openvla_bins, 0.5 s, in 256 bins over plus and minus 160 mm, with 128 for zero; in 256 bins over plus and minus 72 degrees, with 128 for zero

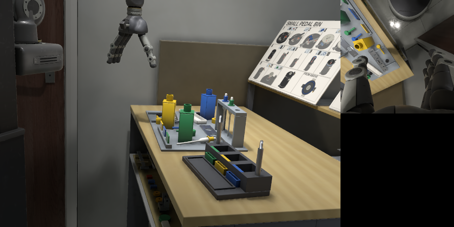R -152 -215 1469, -6 97 24, -91 -15 39, 152, tips 0 -92 176, 30 90 178, 0 90 178, -30 90 178. Base. Camera 1234, 6 -97 -24

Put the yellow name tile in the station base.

128 128 128 128 128 128 255 128 128 128 128 128 128 128 128 128 128 128 128 190 120 100
